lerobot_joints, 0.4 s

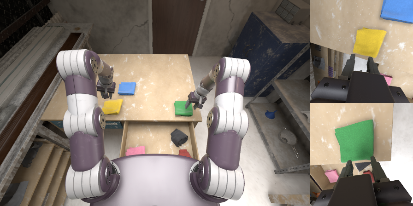R joints 12 61 -7 98 19 33 -28, 499 -239 912, -1 19 -98, -1 -98 -19, 50. L joints 7 57 -17 102 154 -36 -166, 530 301 990, 6 26 -96, 1 -96 -26, 35. Torso joints 785. Base. Head 0 55. Camera 16 0 1650, 57 0 -82, 0 -100 0
{"right_j1.pos": 11.8, "right_j2.pos": 60.5, "right_j3.pos": -7.1, "right_j4.pos": 97.7, "right_j5.pos": 19.5, "right_j6.pos": 33.0, "right_j7.pos": -28.0, "right_grip.pos": 53, "left_j1.pos": 6.7, "left_j2.pos": 56.6, "left_j3.pos": -17.0, "left_j4.pos": 101.7, "left_j5.pos": 154.4, "left_j6.pos": -35.9, "left_j7.pos": -166.3, "left_grip.pos": 37, "t1.pos": 785.3, "forward.pos": 0.0, "left.pos": 0.0, "turn_left.pos": 0.0, "pan.pos": -0.1, "tilt.pos": 55.1}

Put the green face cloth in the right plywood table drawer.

{"right_j1.pos": 13.7, "right_j2.pos": 66.4, "right_j3.pos": -9.6, "right_j4.pos": 86.4, "right_j5.pos": 14.2, "right_j6.pos": 39.8, "right_j7.pos": -24.4, "right_grip.pos": 53, "left_j1.pos": 6.7, "left_j2.pos": 56.6, "left_j3.pos": -17.0, "left_j4.pos": 101.8, "left_j5.pos": 154.4, "left_j6.pos": -35.9, "left_j7.pos": -166.2, "left_grip.pos": 37, "t1.pos": 785.3, "forward.pos": 0.2, "left.pos": -0.1, "turn_left.pos": 0.0, "pan.pos": -0.2, "tilt.pos": 55.0}
